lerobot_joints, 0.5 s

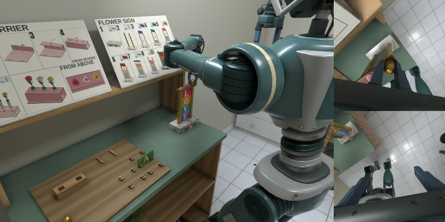R joints 143 51 -112 112 -53 98 -123, 355 -219 465, 0 0 -100, 0 -100 0, 110. L joints 90 6 -90 57 -90 90 -161, 564 20 254, 0 0 -100, -53 -85 0, 23. Torso joints 444. Base. Camera -320 621 639, 79 -40 -47, -45 -89 1
{"right_j1.pos": 143.4, "right_j2.pos": 51.1, "right_j3.pos": -112.5, "right_j4.pos": 112.4, "right_j5.pos": -52.8, "right_j6.pos": 97.5, "right_j7.pos": -122.9, "right_grip.pos": 100, "left_j1.pos": 90.3, "left_j2.pos": 6.0, "left_j3.pos": -89.8, "left_j4.pos": 57.4, "left_j5.pos": -90.0, "left_j6.pos": 90.2, "left_j7.pos": -160.6, "left_grip.pos": 21, "t1.pos": 443.7, "forward.pos": 0.0, "left.pos": 0.0, "turn_left.pos": 0.0}

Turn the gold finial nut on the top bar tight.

{"right_j1.pos": 143.4, "right_j2.pos": 51.1, "right_j3.pos": -112.5, "right_j4.pos": 112.4, "right_j5.pos": -52.8, "right_j6.pos": 97.5, "right_j7.pos": -122.9, "right_grip.pos": 100, "left_j1.pos": 90.3, "left_j2.pos": 6.0, "left_j3.pos": -89.9, "left_j4.pos": 57.3, "left_j5.pos": -90.0, "left_j6.pos": 90.2, "left_j7.pos": -160.8, "left_grip.pos": 32, "t1.pos": 443.7, "forward.pos": 0.0, "left.pos": 0.0, "turn_left.pos": 0.0}
